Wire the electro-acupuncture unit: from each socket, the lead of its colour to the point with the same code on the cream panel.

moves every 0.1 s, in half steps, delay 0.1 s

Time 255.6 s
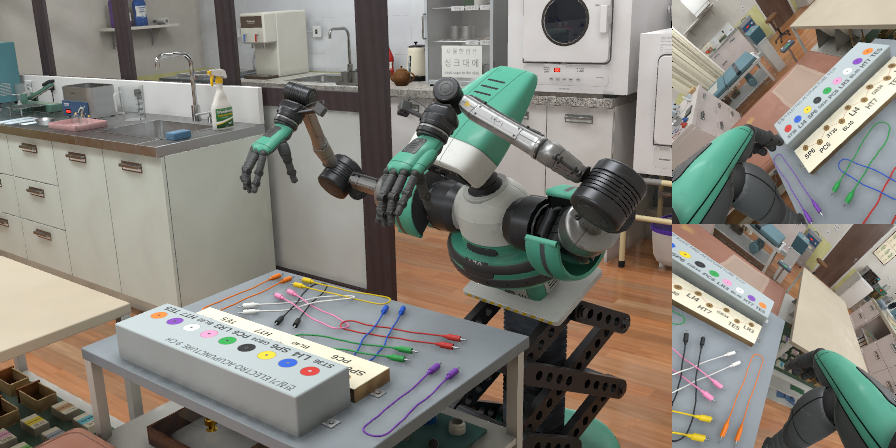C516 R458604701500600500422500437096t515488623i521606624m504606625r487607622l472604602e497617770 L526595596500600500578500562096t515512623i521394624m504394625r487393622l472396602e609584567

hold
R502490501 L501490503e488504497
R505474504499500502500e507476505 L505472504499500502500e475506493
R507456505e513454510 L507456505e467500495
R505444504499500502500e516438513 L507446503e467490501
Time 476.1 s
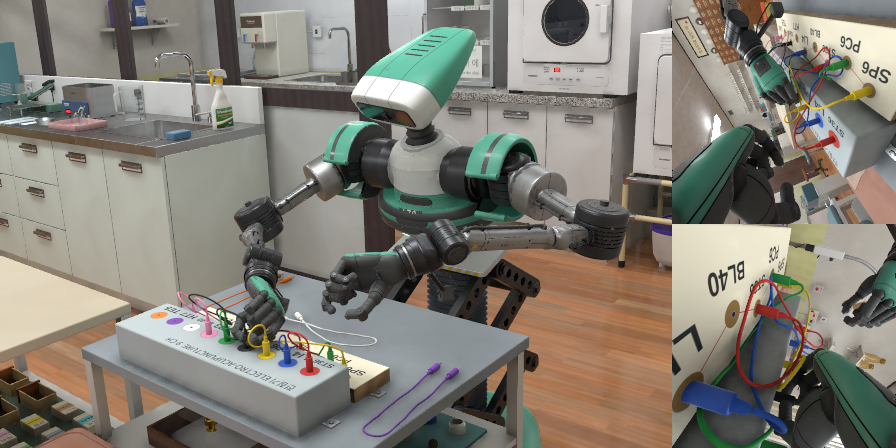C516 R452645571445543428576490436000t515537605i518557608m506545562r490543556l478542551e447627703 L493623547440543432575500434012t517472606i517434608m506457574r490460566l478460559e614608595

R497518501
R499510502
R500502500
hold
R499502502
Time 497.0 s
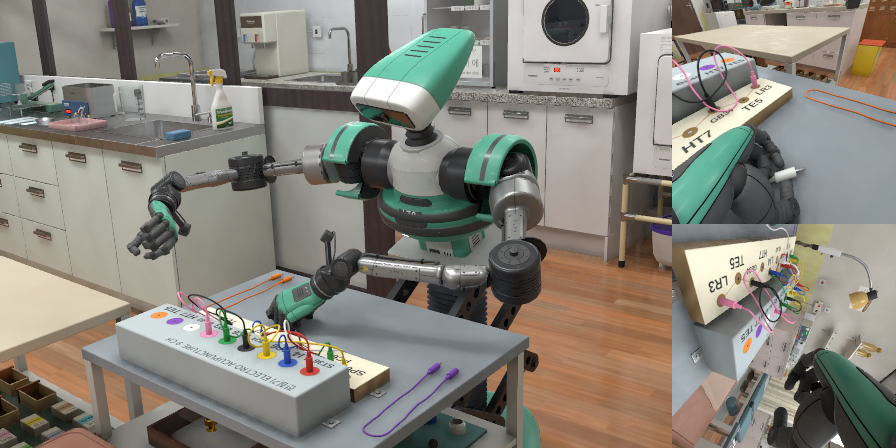C516 R392623635440543432575500434012t517527607i518566607m506543574r490540566l478539559e436609758 L467668647487584552597501523008t518469606i518436607m506457574r490460566l478461559e577628597

Li500504501
R500500500 Lt499498501i500504501
Lt499500501i500504501
Lt500499499i501503499
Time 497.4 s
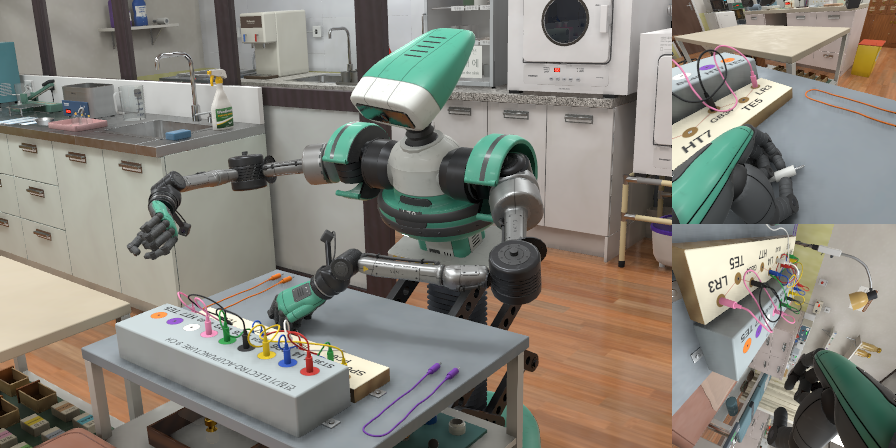C516 R392623635440543432575500434012t517527607i518566607m506543574r490540566l478539559e436609758 L467667647487584552597501523002t518466606i518441608m506457574r490459566l478461559e577628597

Lt500493496i501508496m500500498r500500497l501500498
Lt501487493i503512493m500500497
Lt501487493i503513493m500500497r500500497l501499497
Lt501487494m500500497r500500497
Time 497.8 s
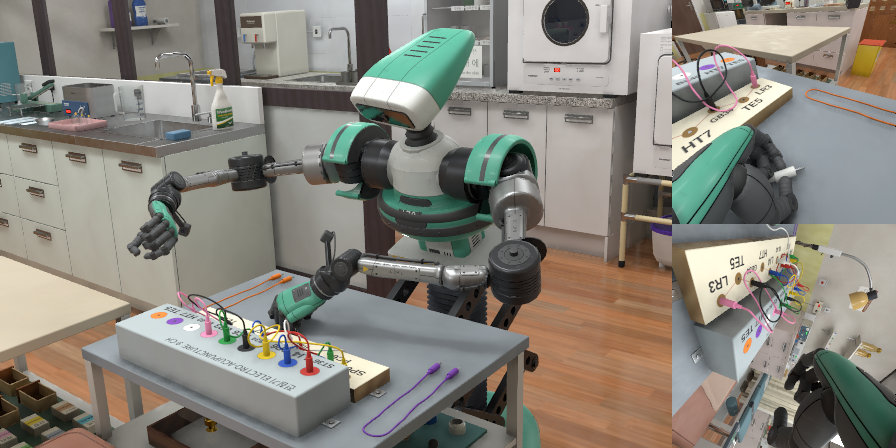C516 R392623635440543432575500434012t517527607i518566607m506543574r490540566l478539559e436609758 L467668647487584552597501523000t518465605i520443607m506457572r490459564l479461558e577628597

Li498512493m500500497r500500497l501500498
Lt501487494m500500497r500500497l500500498
Lm500500497r500500497l500500498
L500504500
L500494500m500500497r500499497l500499498
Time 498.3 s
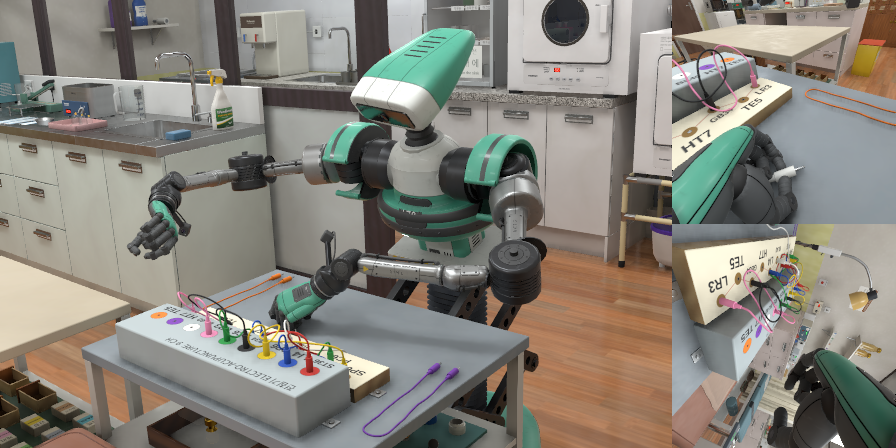C516 R392623635440543432575500434012t517527607i518566607m506543574r490540566l478539559e436609758 L467668647487584552597501523000t518464605i519444607m506457567r490460560l479460554e577628597

L500480500
L500466500t501489494i502511494m500499497r500499498l500499498
L502462501t501493497i501507497r500499498
L502468501t501495498i501505498l500499499
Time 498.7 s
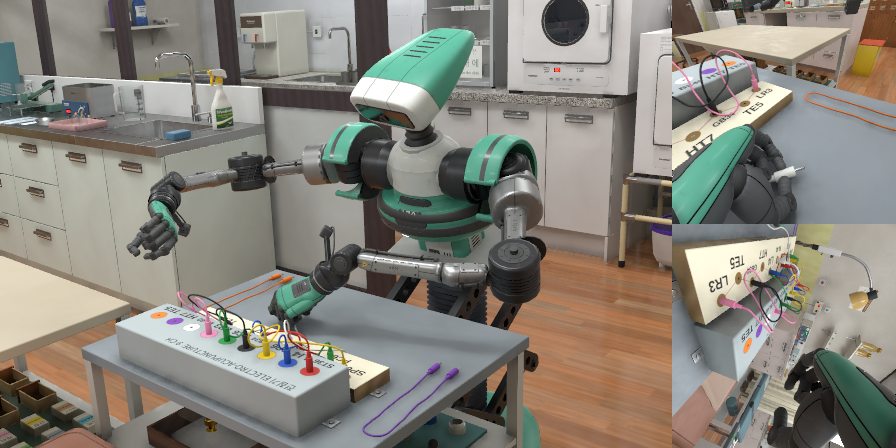C516 R392624635440543432575500434012t517527607i518566607m506543574r490540566l478539559e436609758 L467664647487584552597501523000t517464606i519444607m506456564r490459558l478459552e577627596

L500476500m500499499
Lt501494497i501506497r499499499
hold
hold
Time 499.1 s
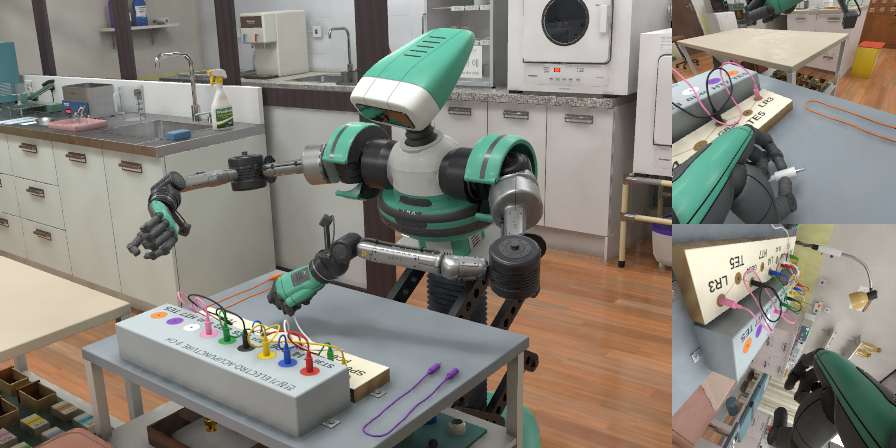C516 R392623635440543432575500434012t517527607i518566607m506543574r490540566l478539559e436609758 L467659647487584552597501523001t517465606i519444608m506455562r490458556l478458551e576625595

hold
L496484498492502499500
L492466494484506497500
L483442488471514496500
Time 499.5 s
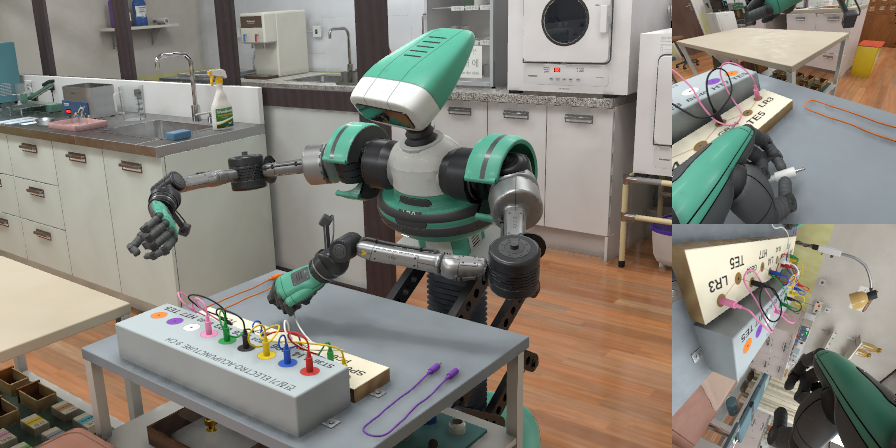C516 R392623635440543432575500434012t517527607i518566607m506543574r490540566l478539559e436609758 L467658647488586550597501522001t517465606i519444608m506455562r489457556l478458551e576624595

L476428481460518496500e447432497
L470422474454522495500i501506496
L466428468451522496500i501506497
L460436465451522498500
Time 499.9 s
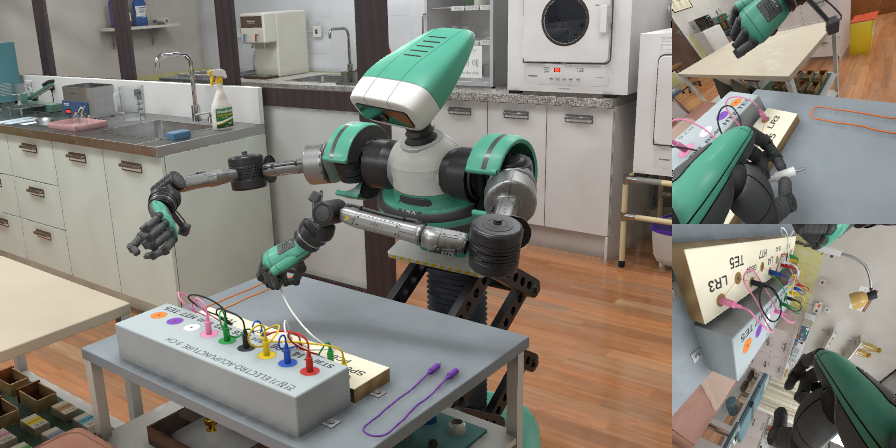C516 R392623635440542432575500434012t517527607i518566607m506543574r490540566l478539559e436608758 L462645642495596527600502510001t517465606i519444608m506455562r489457556l478458551e566611595

L456444461449522502500t501493496i501507496
L454454456450522505500t502491496i502508495
L453462453451520507500t502490495i502510494
L451470453450520509500t502488494i502511494e474464515
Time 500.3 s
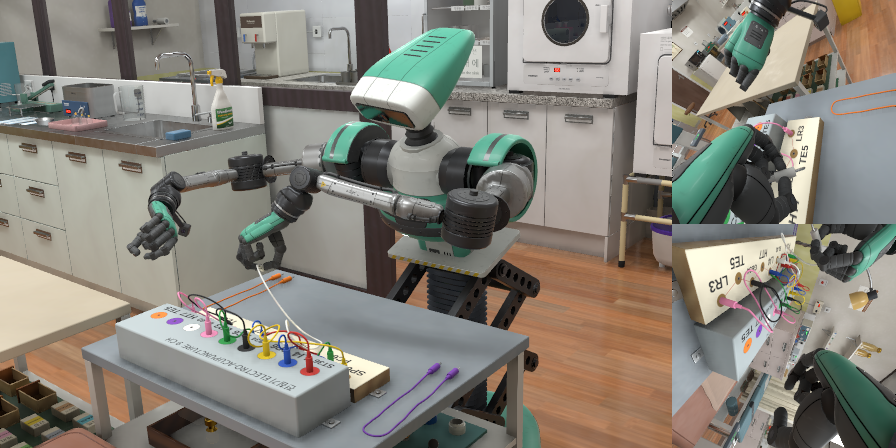C516 R392624635440543432575500434012t517527607i518566607m506543574r490540566l478539559e436608758 L451632630495599486599503490001t518465606i519444607m506455562r489457556l478458551e553598599

L450478450451520512500t502487493i502512493e478470515
L451486448451520513500e487482510
L452492449452522516500e491492507
L454502450453520519500
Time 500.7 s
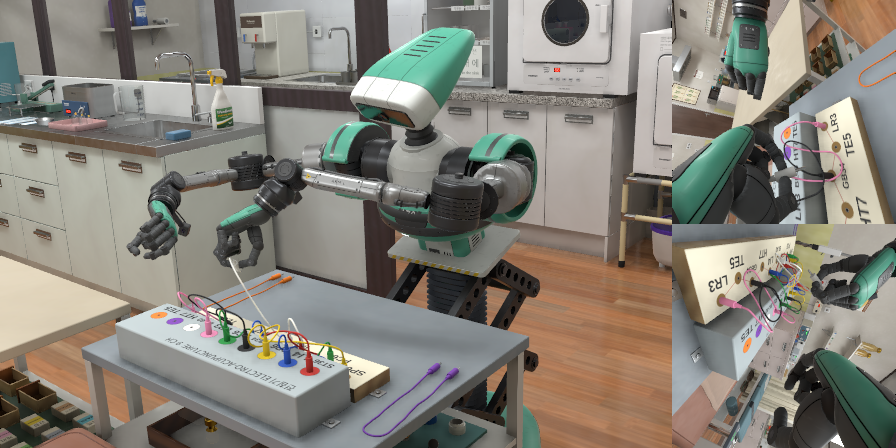C516 R392623635440542432575500434012t517527607i518566607m506543574r490540566l478539559e436608758 L441627620485589457597505475000t518465606i520444607m506455562r489457556l478458551e550593601

L455506452454520521500
L459514454455520524500
L461520455455520524500
L464528458459518524500
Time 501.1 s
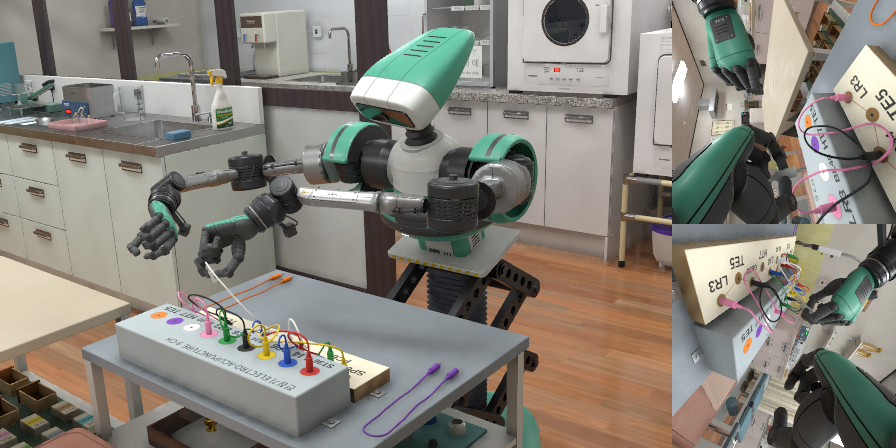C516 R392623635440543432575500434012t517527607i518566607m506543574r490540566l478539559e436608758 L431628608465566434591507459000t518465606i521444607m506455562r489457556l478458551e549595602

L466534463467516521500
L474536469478510515500
L481534479488506508500
L490524489t503488494i500511494
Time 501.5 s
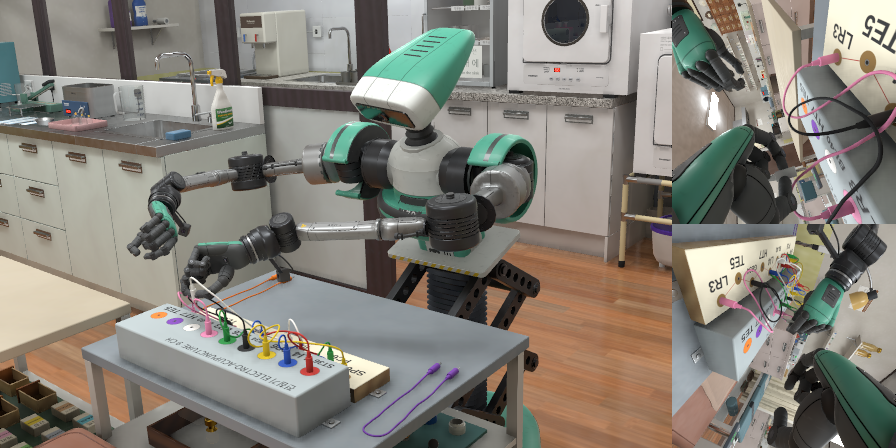C516 R392624635440543432575500434012t517527607i518566607m506543574r490540566l478539559e436608758 L423633600450542425585508448000t518465606i521444607m506455562r489457556l478458551e549604602

L494514498t502492496i499507496
L500506500499500502500t500494497i499506497
hold
Lt500493497
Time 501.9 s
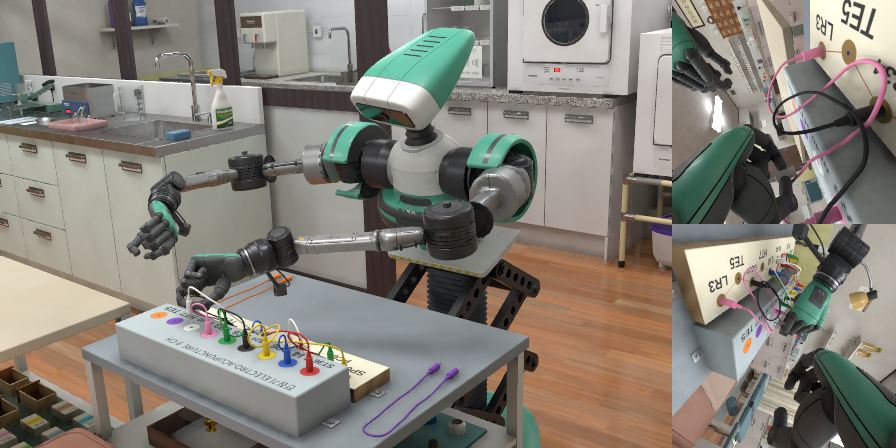C516 R392623635440543432575500434012t517527607i518566607m506543574r490540566l478539559e436608758 L421637598448540425584509446001t518465606i519444608m506455562r489457556l478458551e548608603

L500498500
hold
L499502502502500496500
L499506502501500494500e495484502
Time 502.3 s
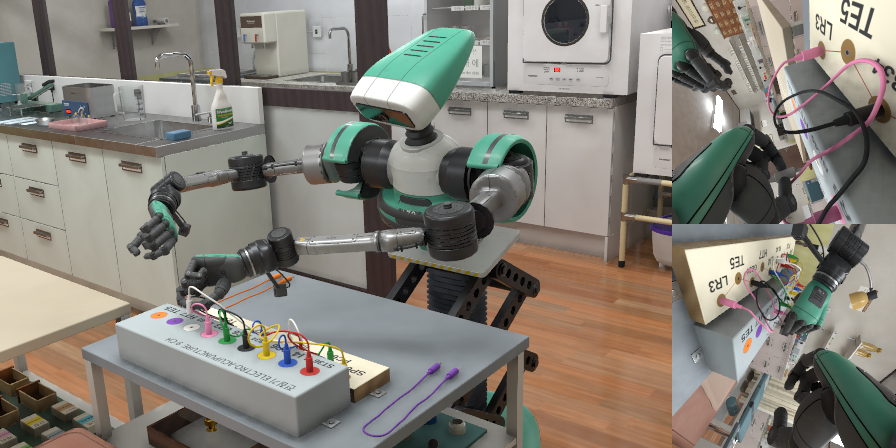C516 R392623635440543432575500434012t517527607i518566607m506543574r490540566l478539559e436608758 L421637598448540425584509446001t517465606i519444608m506455562r489457556l478458551e548608603

L499508502501500492500
L499512502502500490500
L499512502
L499512502502500496500
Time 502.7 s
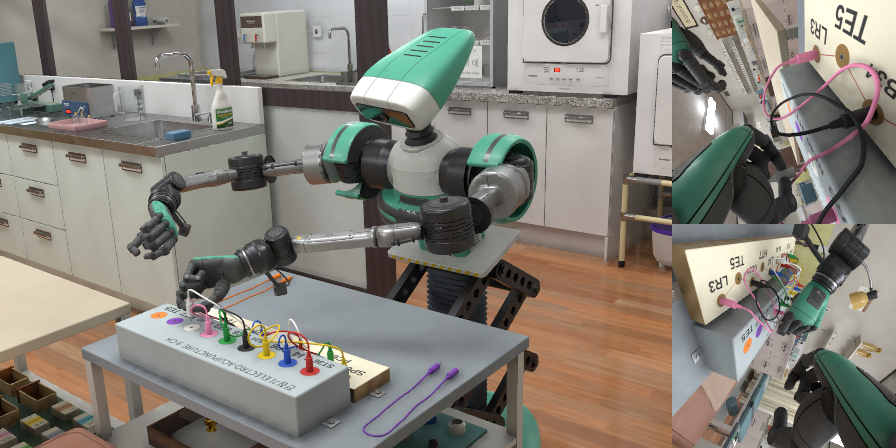C516 R392624635440543432575500434012t517527607i518566607m506543574r490540566l478539559e436608758 L421639599450543425584504447001t517465606i519444608m506455562r489457556l478458551e547605604

L500512500
L500510500
L500508500
L500504500
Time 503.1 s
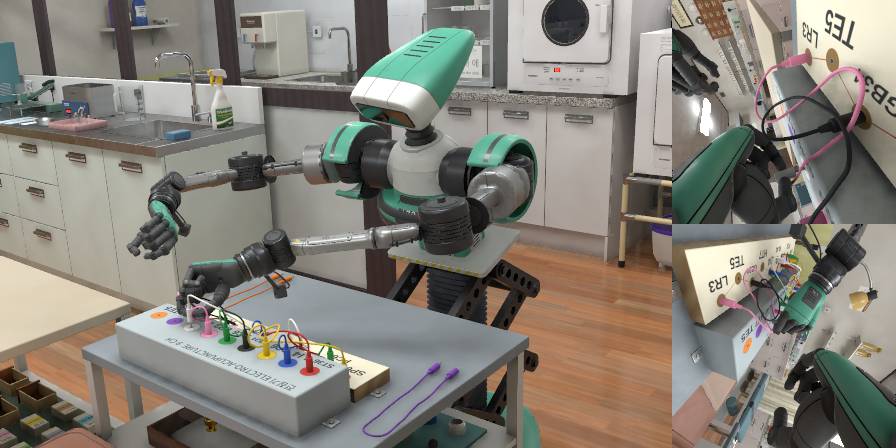C516 R392623635440543432575500434012t517527607i518566607m506543574r490540566l478539559e436608758 L421642599451545425584503447001t517465606i519444608m506455562r489457556l478458551e546605604

hold
hold
L503506499t502490496i502509496m500500501
L504512500t502485492i503513492r500500501
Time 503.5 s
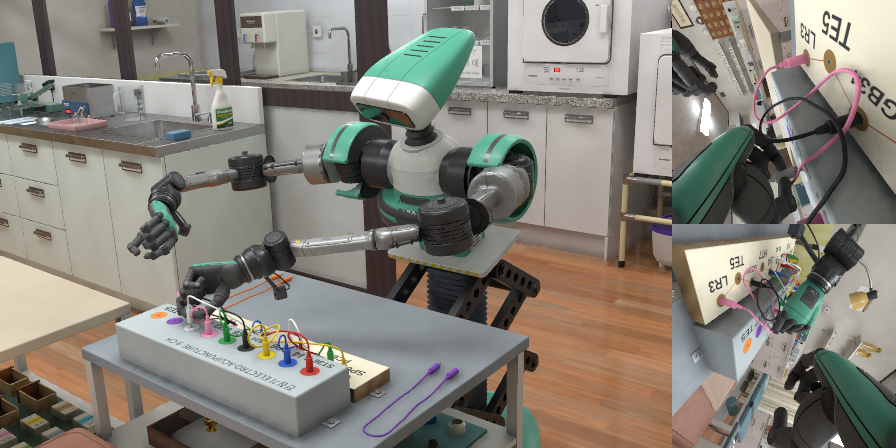C516 R392623635440543432575500434012t517527607i518566607m506543574r490540566l478539559e436608758 L421643599451545425584504447001t517465606i519444608m506455562r489457556l478458551e546606604

L505516498t503481489i504517489
L503522497t503480488i504519487
L503524497t504478486i505521485r500499499
L504528495m500500499
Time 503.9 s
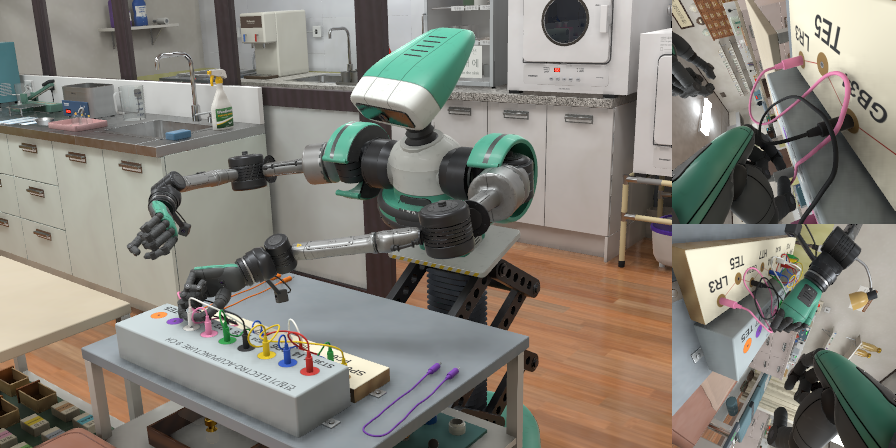C516 R392623635440543432575500434012t517527607i518566607m506543574r490540566l478539559e436608758 L421644599450544425584504446000t516464606i518443608m506455563r490457557l478458551e546607604

L504530495
L504524495i505522484
hold
L503518497
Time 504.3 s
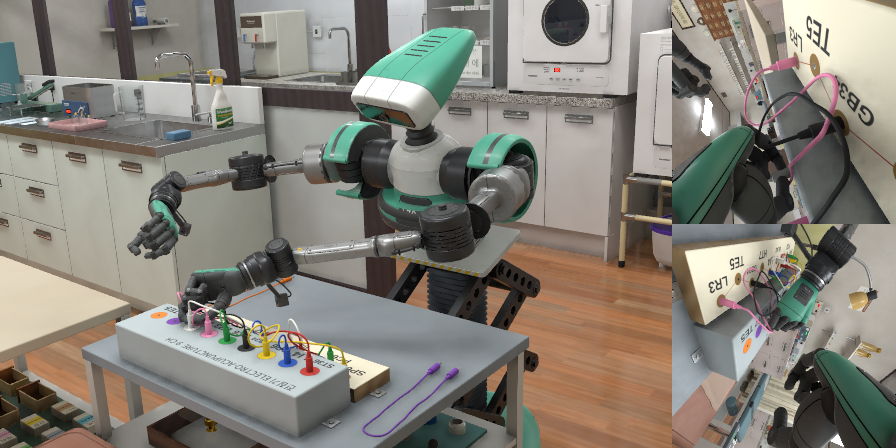C516 R392623636440542432575500434012t517527607i518566607m506543574r490540566l478539559e436608758 L421646599450544425584504446000t515463605i518443608m506455562r490457556l478458551e547609604

L503510497
L501502498
L501500498
hold
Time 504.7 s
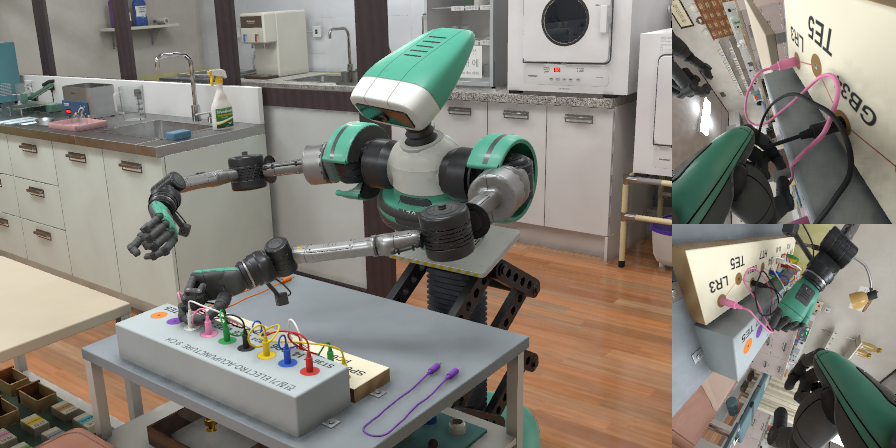C516 R392624635440543432575500434012t517527607i518566607m506543574r490540566l478539559e436609758 L421646599451545425584504447000t516463606i518443608m506455562r490457556l478458551e546608604

hold
hold
R515500506
R534502512 L503502499t504484490i504516489m500501503r500501502l500501501
R560506524 Lt502496498i501503496m500502507r500501503l501501503
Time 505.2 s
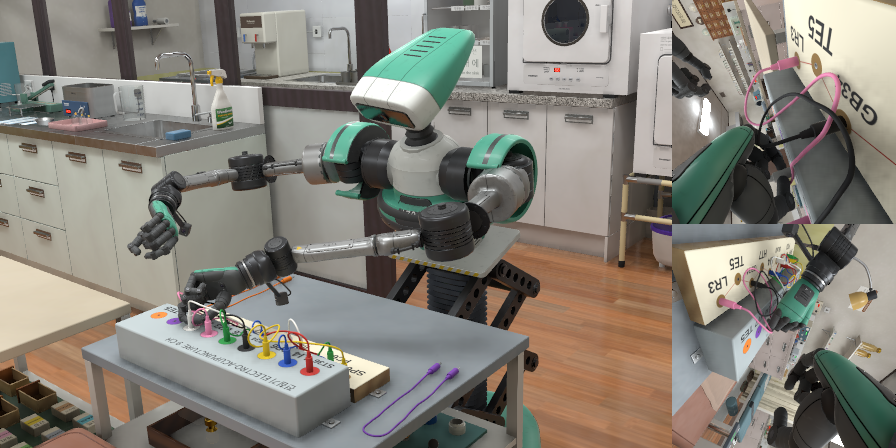C516 R393623636440543432575500434012t517527607i518566607m506543574r490540566l478539559e437608759 L421646599451545425584504446000t516463606i518443608m506455562r490457556l478458551e546608604

R580508532 L504500500t502505500i500494499m500500508r500502508l501503506
R590508539 L508494506t501507501i499493500m500500509r500501505l501502507
R589508536 L512484512t501508501i499494500
R569506528500500500500 L527466514503502497500t500504501r500500502e518468484
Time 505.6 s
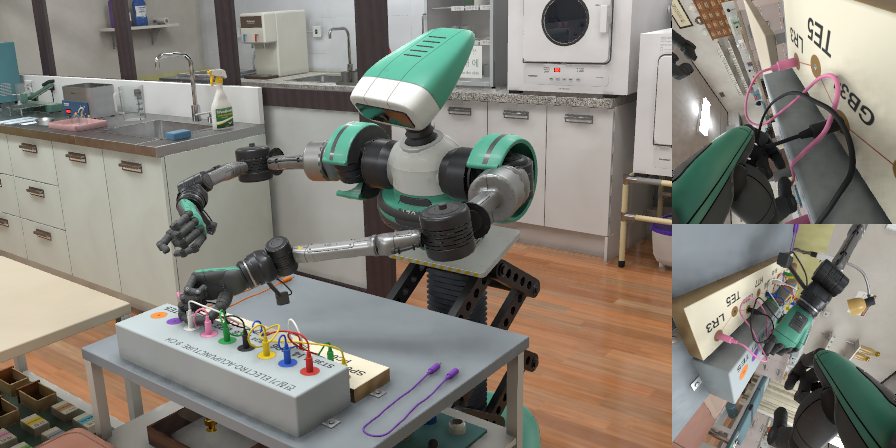C516 R409625642440543432575500434012t517527607i518566607m506543574r490540566l478539559e441604770 L422645599451545425584503447004t517467606i518438607m506456571r490459562l479461557e547608604

R545504517 L544454508509502493500t500501500i500499500r500500502l500500501e535448474
R521502507 L571446496522502485500t500499500i500501500r500500502
R508502501 L594448484534502478500
L611458476540504474500r500501501
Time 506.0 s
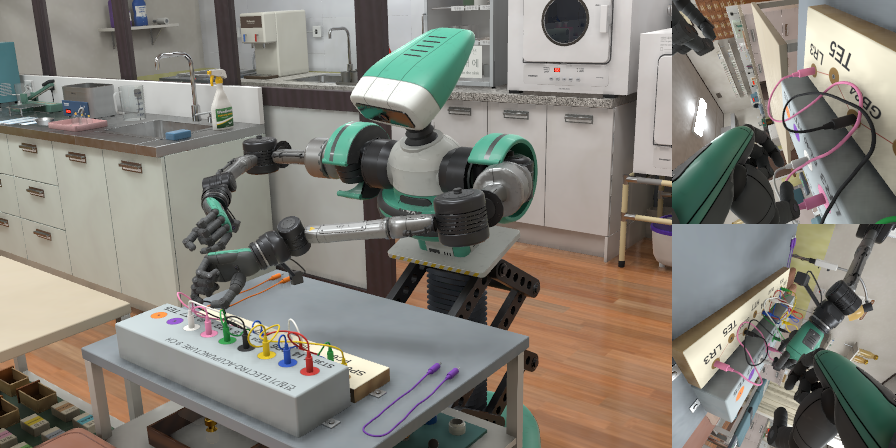C516 R419626647440542432575500434012t517527607i518566607m506543574r490540566l478539559e444601776 L431637601453553430584503446010t517470606i518435608m506456574r490459565l478461559e555599598

L619470471540504474500
L622480470538504473500r500501501
L623486468537504475500
L624492466536504477500
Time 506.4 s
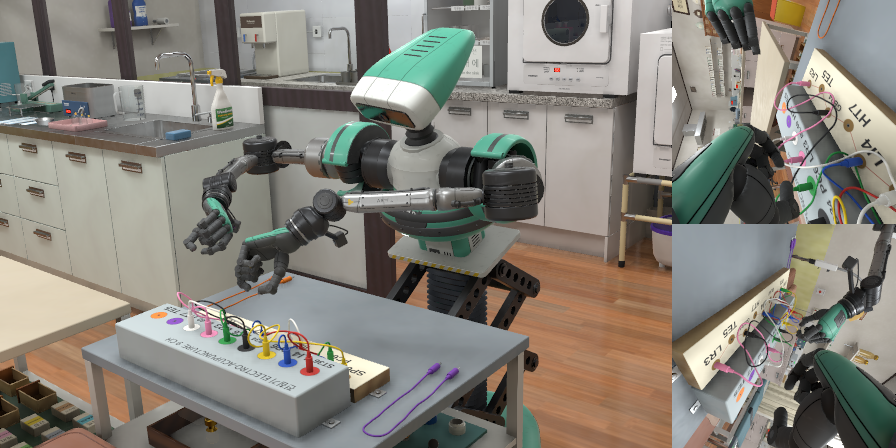C516 R419626647440543432575500434012t517527607i518566607m506543574r490540566l478539559e444601776 L456631595463577448583502444009t517470607i518436608m506456574r490460566l478461559e576588592

L624498466535502476500e589508497
L624504466533502475500
R499498502 L623508464532504477500
L623514464532504477500
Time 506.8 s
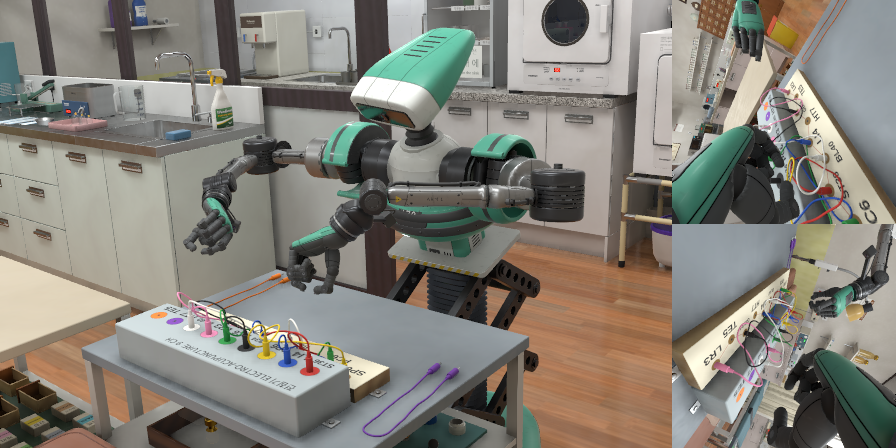C516 R419626646440543432575500434012t517527607i518566607m506543574r490540566l478539559e444601776 L483631589477592470582502443008t517470607i518436608m506456574r490460566l478461559e596590591

L621518463533502475500
L621524463533502473500e547508512
L619528462535504474500
L616536463536504472500
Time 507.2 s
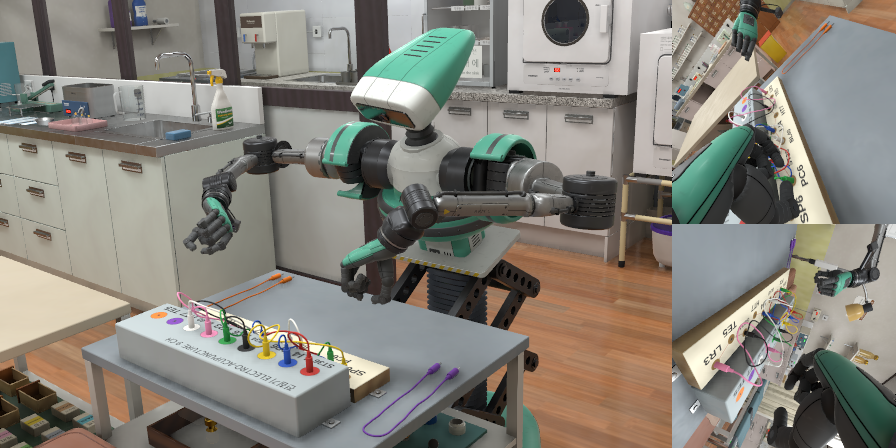C516 R419626647440543432575500434012t517527607i518566607m506543574r490540566l478539559e444601777 L509635582493599492581501442008t517470607i518436608m506456574r490460566l478461559e610594593

L612548463540504469500
L600558465540502467500
L583568469541502466500
L560574478538504468500e451520483
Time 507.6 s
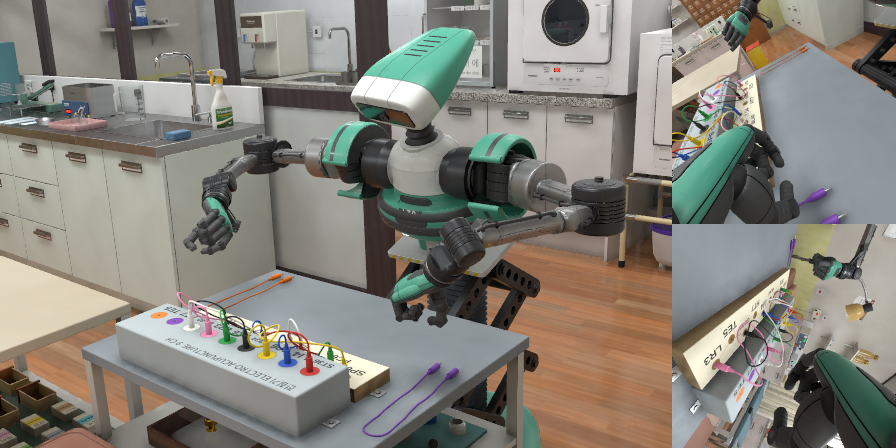C516 R419626647440543432575500434012t517527607i518566607m506543574r490540566l478539559e444601776 L534644575514597520580501440008t517470607i518436608m506456574r490460566l478461559e613598594

L537572485533504473500
L518552493521502483500
L507532499508502491500
L502514501
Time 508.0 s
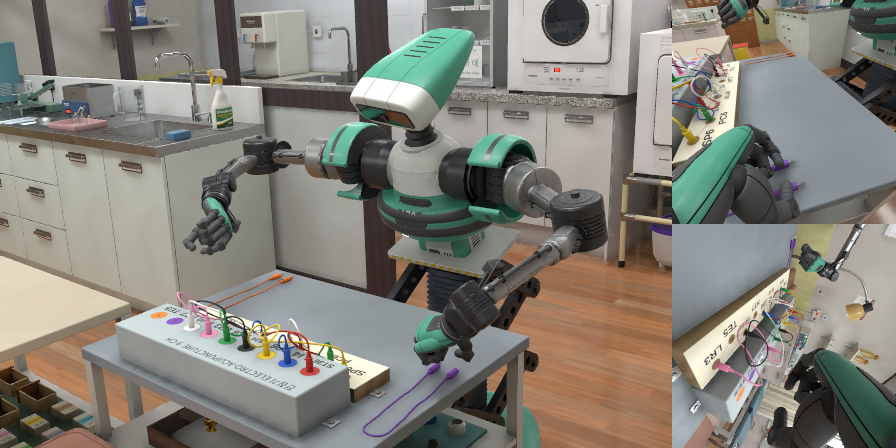C516 R419626647440543432575500434012t517527607i518566607m506543574r490540566l478539559e444601776 L543658573531585541579501438008t517470607i518436608m506456574r490460566l478461559e604603592

hold
hold
L500500500
L500502500
L501508498500498500500
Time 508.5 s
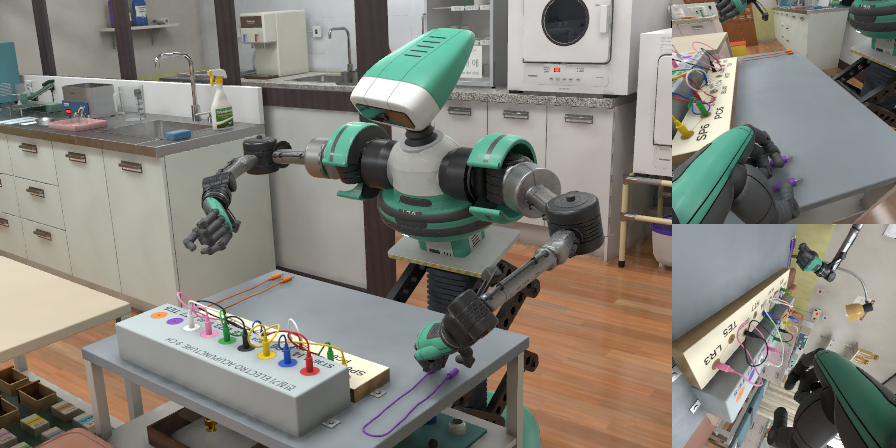C516 R419626647440543432575500434012t517527607i518566607m506543574r490540566l478539559e444601776 L543660573533585542578500438008t517470607i518436608m506456574r490460566l478461559e603604591

L501518498
L501526498500498500500
L501532498500496500500
L501528498
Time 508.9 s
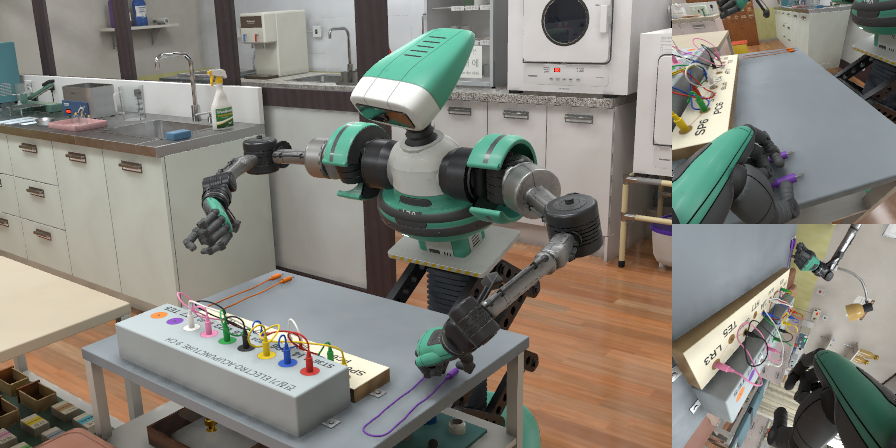C516 R419626647440543432575500434012t517527607i518566607m506543574r490540566l478539559e444601776 L543664572533585542579500439008t517470607i518436608m506456574r490460566l478461559e602605591

L501522498
L500516500
L500510500
hold
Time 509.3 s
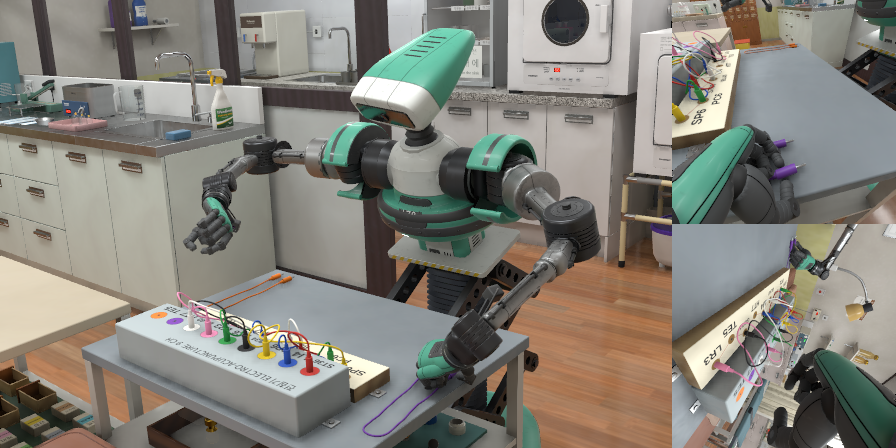C516 R419626647440543432575500434012t517527607i518566607m506543574r490540566l478539559e444601776 L543668572532585543580500440008t518470606i518437607m506456574r490460566l478461559e601607591

L502508501
hold
Li500499501
Lt499498501i500502501
